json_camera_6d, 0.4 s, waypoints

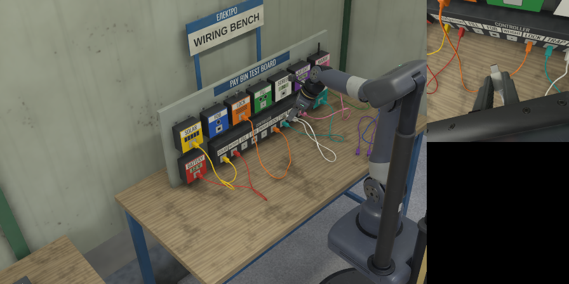R 305 -103 1879, -40 63 67, 33 -58 75, 17. Base. Camera 1242, -8 -81 -58
{"arm": {"position": [0.305, -0.103, 1.879], "rotation": [-0.857, -0.515, -0.026, 0.326, -0.581, 0.746], "gripper": 0.017}, "base": [0.000, 0.000, 0.000]}

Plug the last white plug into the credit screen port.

{"arm": {"position": [0.340, -0.179, 1.947], "rotation": [-0.628, -0.739, 0.245, 0.732, -0.453, 0.508], "gripper": 0.000}, "base": [0.000, 0.000, 0.000]}
